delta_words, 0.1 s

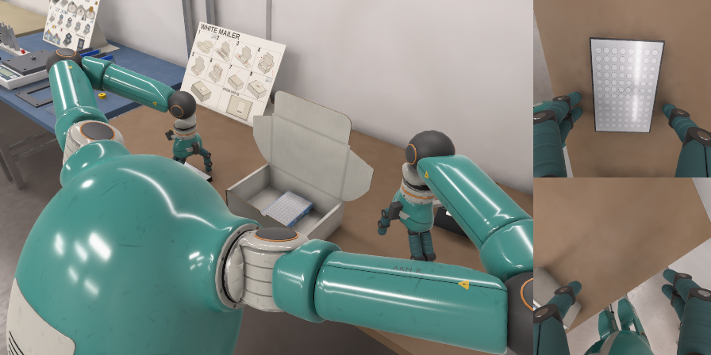R 269 589 538, 0 100 0, 28 0 -96, 113, tips 0 -66 146, 12 64 147, -12 64 147. L -210 709 931, 0 100 1, 66 -1 75, 112, tips 0 65 145, 12 -64 147, -12 -63 147. Base. Camera 1577, 1 60 80, 100 -1 0

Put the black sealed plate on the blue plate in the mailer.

R right 0 close 1t500501500i500501500m500500500 L right 0 close 22t500486500i500511500m500512500 B500500500
